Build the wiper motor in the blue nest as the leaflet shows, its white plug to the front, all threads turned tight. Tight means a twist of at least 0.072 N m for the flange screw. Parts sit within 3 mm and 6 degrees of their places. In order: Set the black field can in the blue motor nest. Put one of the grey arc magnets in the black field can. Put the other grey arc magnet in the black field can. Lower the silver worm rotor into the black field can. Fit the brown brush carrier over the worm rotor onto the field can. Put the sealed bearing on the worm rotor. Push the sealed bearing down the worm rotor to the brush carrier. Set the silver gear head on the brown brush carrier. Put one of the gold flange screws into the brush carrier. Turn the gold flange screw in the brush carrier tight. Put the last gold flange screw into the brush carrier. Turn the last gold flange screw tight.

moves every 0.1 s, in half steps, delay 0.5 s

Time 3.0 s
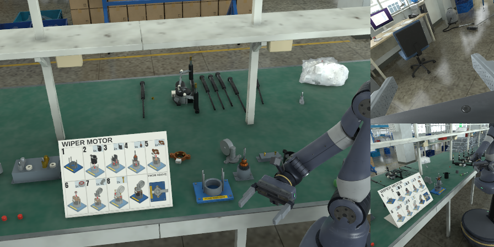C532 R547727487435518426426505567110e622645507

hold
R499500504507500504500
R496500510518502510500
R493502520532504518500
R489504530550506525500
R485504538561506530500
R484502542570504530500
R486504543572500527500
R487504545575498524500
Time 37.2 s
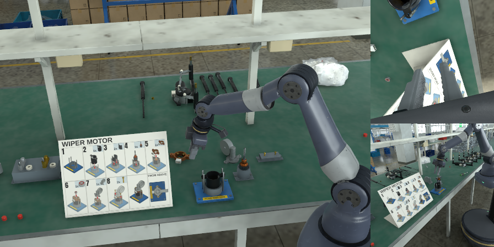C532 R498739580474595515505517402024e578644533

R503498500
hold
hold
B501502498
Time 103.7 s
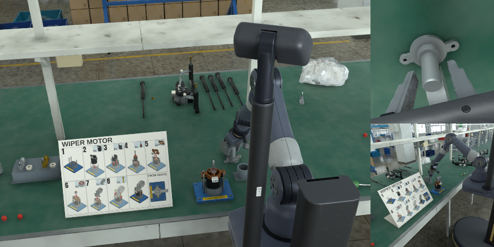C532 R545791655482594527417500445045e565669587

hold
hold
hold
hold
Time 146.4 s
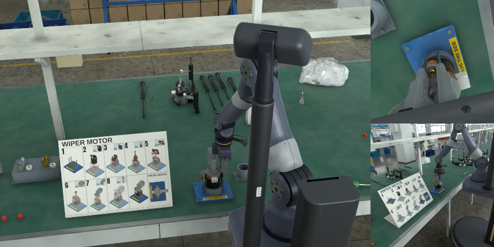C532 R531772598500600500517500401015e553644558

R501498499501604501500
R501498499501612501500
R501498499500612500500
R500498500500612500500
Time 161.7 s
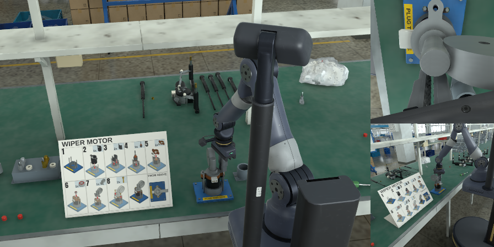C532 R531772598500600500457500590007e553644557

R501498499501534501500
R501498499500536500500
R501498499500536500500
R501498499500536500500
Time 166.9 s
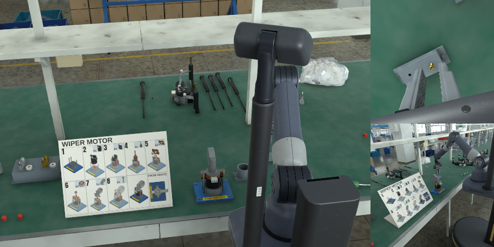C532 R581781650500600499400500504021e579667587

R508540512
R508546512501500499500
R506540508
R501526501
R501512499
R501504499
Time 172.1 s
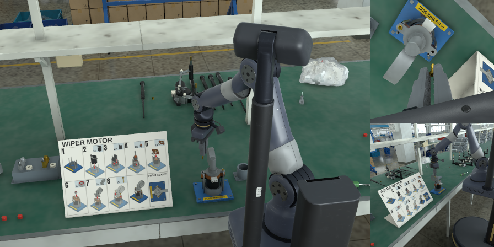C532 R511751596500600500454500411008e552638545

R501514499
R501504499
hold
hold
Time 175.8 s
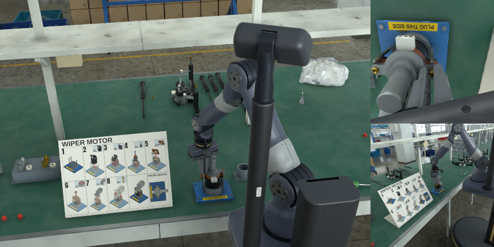C532 R511772596500600500406500465008e543647556

R503500500500610500500
R503500500500610500500
R504500498500610500500
R504500498500608500500
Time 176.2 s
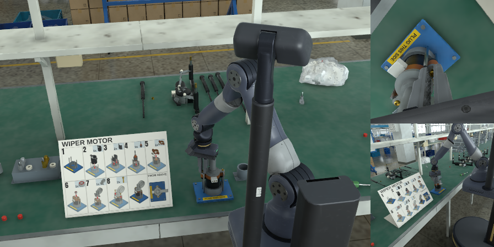C532 R511772596500600500411500545008e543647556

R504500498500612500500
R504500498500602500500
R504500498500562500500
R504500498500524500500
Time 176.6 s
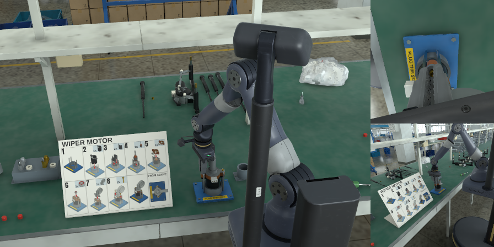C532 R511772596500600500473500596008e543647556

hold
hold
R504500498500452500510
R504500498500406500507
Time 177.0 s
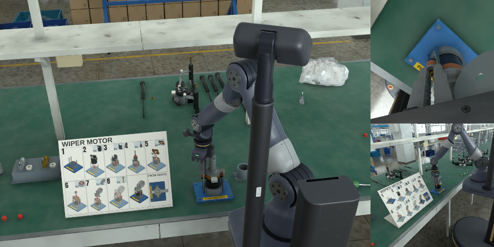C532 R511772596500600500550500587008e543647556

R503500500500388500500
R501498499500388500500
R501498499500388500500
R501498499500388500500
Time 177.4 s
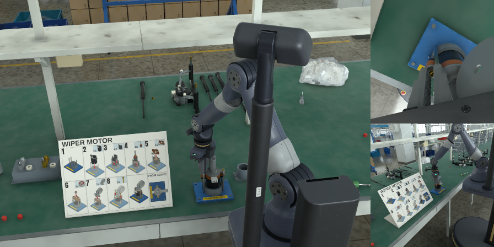C532 R511772596500600500559500581008e543647556

R500498500500388500500
R501498499500388500500
R501500499500388500500
R503500500500388500500
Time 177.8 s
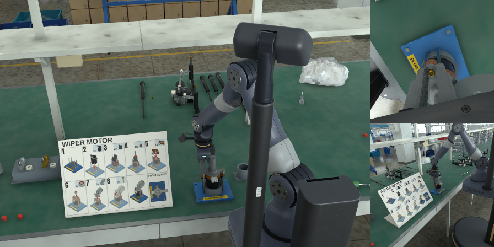C532 R511772596500600500487500599015e543647556

R503498500500388500500
R501498499500388500500
R501498499500388500500
R501500499500386500500
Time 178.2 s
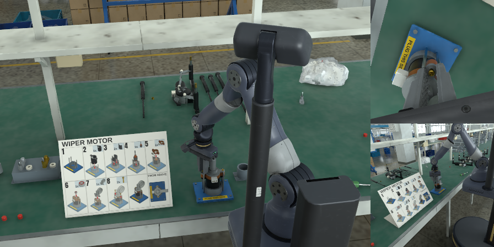C532 R511772596500600500418500557015e543647556

R503500500501388501500
R503498500501388501500
R503498500501388499500
R501498499501388499500
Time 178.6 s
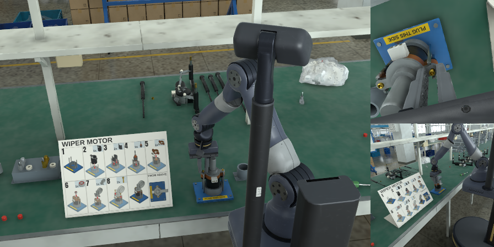C532 R511772596500600500403500477015e543647556

R501500499500388500500
R501498499500390500500
R503498500500388500500
R501498499500388500500
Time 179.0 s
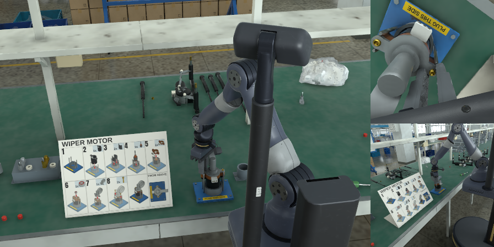C532 R511772596499600500452499412015e543647556

R501500499501388499500
R501500499501404499485
R503498500500482500500
R503498500499566501500
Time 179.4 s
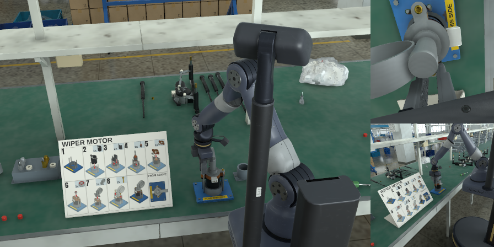C532 R511772596500600500533500406015e543647556

R501498499501606501500
R501498499500612500500
R501498499500612500500
R501498499500612500500
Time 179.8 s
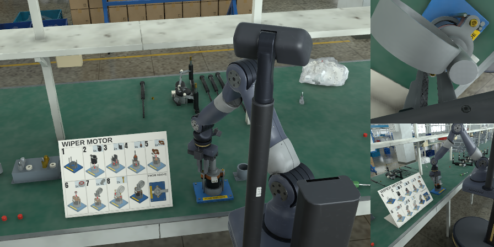C532 R511772596501600500591499458013e543647556

R501498499501612501500
R501498499500612503500
R501498499499610501500
R501498499499614501500
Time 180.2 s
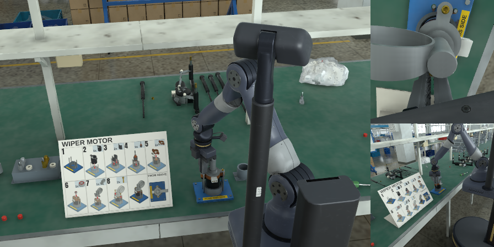C532 R511772596500600500548500412007e543647556

R501498499500612500500
R501498499500612500500
R501498499499614501500
R501498499500614503500
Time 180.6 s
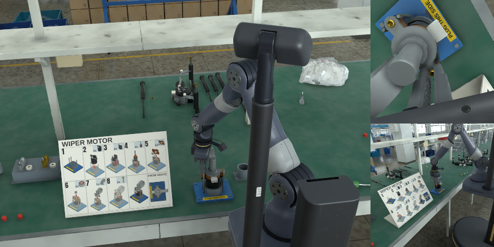C532 R511772596500600500468500405007e543647556

R501498499501612501500
R501498499500612500500
R501498499499614501500
R501498499500614503500
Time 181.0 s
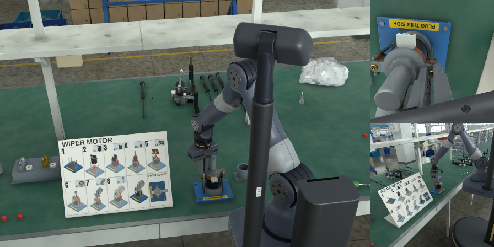C532 R511772596500600500408500460007e543647556

R501498499501612501500
R501498499500612500500
R501498499500610500500
R501498499500612500500
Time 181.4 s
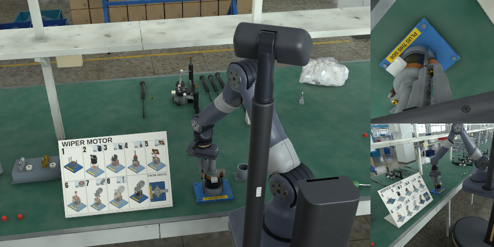C532 R511772596500600500409500542007e543647556

R501498499499614501500
R501498499500604503500
R501496499501564501500
R501496499500524500500
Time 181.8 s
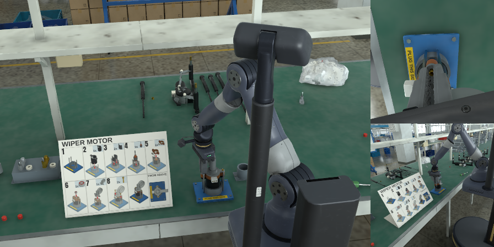C532 R511772596500600500471500596007e543647556

R501498499500504500500
hold
hold
R501496499500454500510
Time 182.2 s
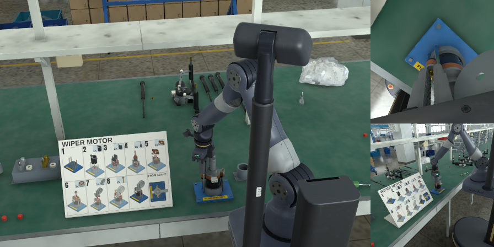C532 R511772596500600500550500587007e543647556

R501496499500406500507
R501496499500388500500
R503500500500388500500
R503500500500388500500
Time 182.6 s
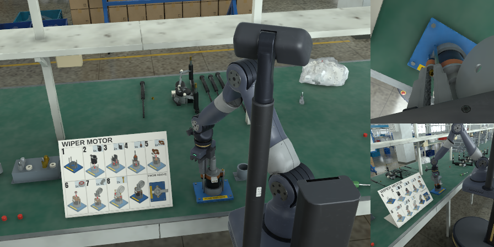C532 R511772596500600500559500581007e543647556

R501500499500388500500
R501498499500388500500
R501498499500388500500
R503498500500386500500
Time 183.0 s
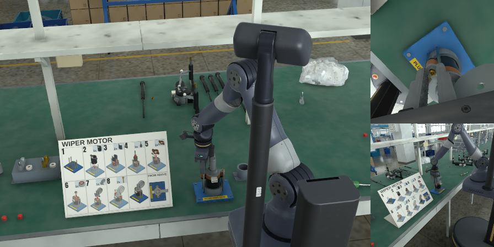C532 R511772596500600500508500600014e543647556

R503498500500388500500
R503500500500388500500
R501500499500390500500
R501498499500390500500
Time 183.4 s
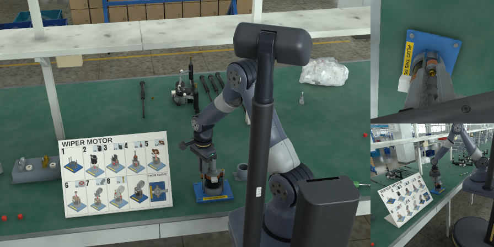C532 R511772596500600500432500573014e543647556

R501498499500386500500
R503498500501388501500
R503500500501388501500
R501498499501388499500
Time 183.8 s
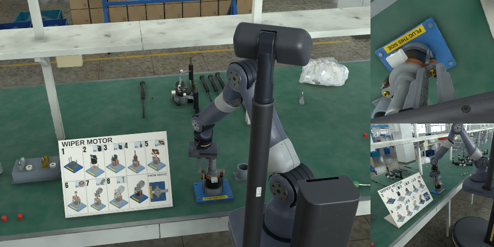C532 R511772596500600500400500497014e543647556

R501498499501388499500
R501498499500388500500
R503500500500386500500
R503500500500390500500
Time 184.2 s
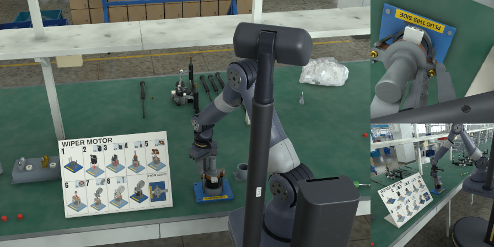C532 R511772596500600500435499424014e543647556

R501498499500388500500
R501498499500388500500
R501498499501404499485
R503500500500482500500
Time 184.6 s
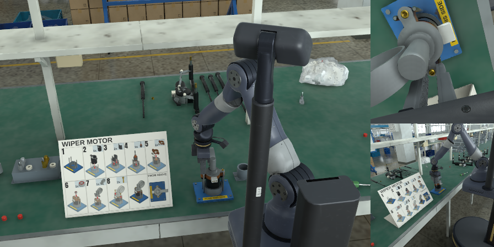C532 R511772596500600500513500401014e543647556

R501498499501564501500
R501500499501606501500
R501498499500612500500
R501498499499612501500
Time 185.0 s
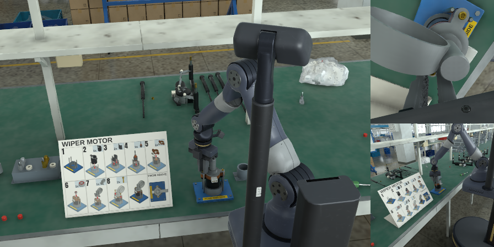C532 R511772596500600499583499444014e543647556

R501498499499612501500
R501498499500612500500
R501498499500614500500
R501498499499612501500
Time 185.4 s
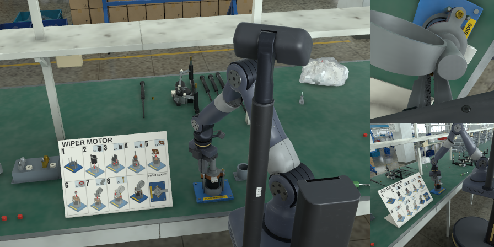C532 R511772596500600500566500424008e543647556

R501498499500612503500
R501498499501612501500
R501498499500612500500
R501498499499614501500
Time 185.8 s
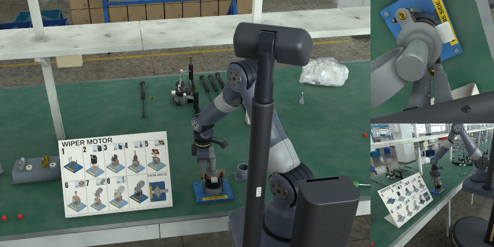C532 R511772596500600500488500401008e543647556

R501498499499612501500
R501498499500612500500
R501498499501610501500
R501498499501612501500
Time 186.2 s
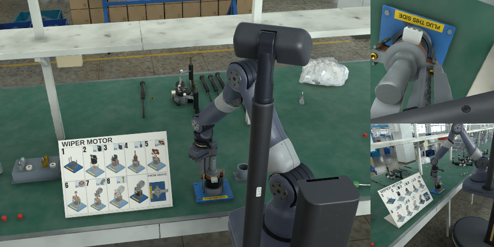C532 R511772596500600500418500442008e543647556

R501498499499612501500
R501498499499612501500
R501498499501612501500
R501498499501612501500
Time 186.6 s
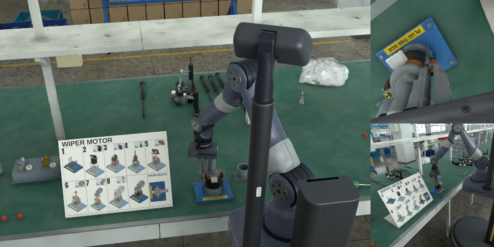C532 R511772596500600500403500523008e543647556

R501498499501612501500
R501498499499614501500
R501498499499604501500
R501498499500566500500
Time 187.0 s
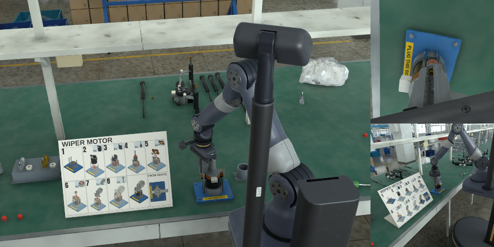C532 R511772596500600500451500587008e543647556

hold
hold
hold
R501498499500454500510
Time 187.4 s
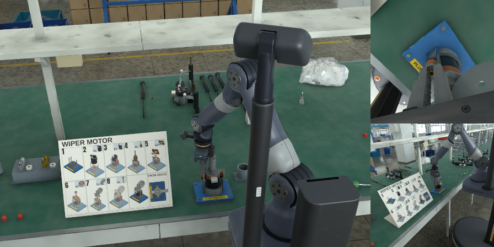C532 R511772596500600500533500594008e543647556

R501498499500408500507
R501498499500388500500
R503498500500388500500
R503498500500388500500
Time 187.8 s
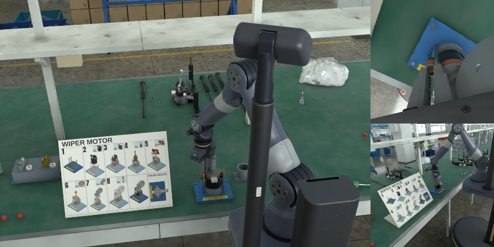C532 R511772596501600500559500581008e543647556

R503500500500388500500
R501500499500388500500
R501498499500388500500
R501498499500388500500
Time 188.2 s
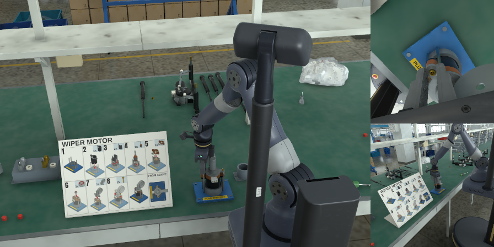C532 R511772596500600500508500600015e543647556

R503498500500388500500
R503500500500386500500
R501498499500388500500
R501498499500388500500
